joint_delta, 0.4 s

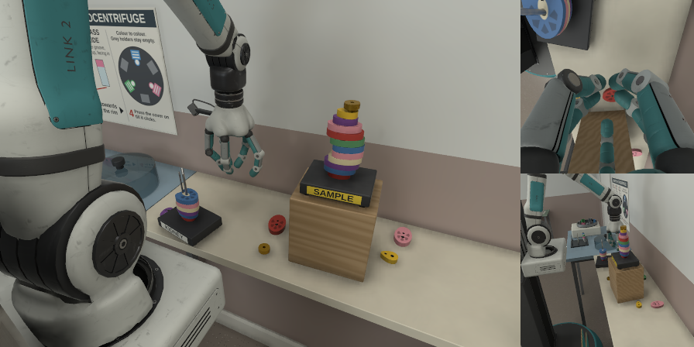R joints -7 6 125 4 49 59, 466 63 162, 0 5 -100, 57 -82 -4, 44, tips 0 -16 147, 16 -5 147, 10 14 147, -34 46 146, -16 -5 147. Torso joints 637. Camera -78 -296 523, 76 40 -51, 45 -89 -3

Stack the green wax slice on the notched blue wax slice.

R605645406528471192501t500500500i500500500m500500500r500500500l500500500
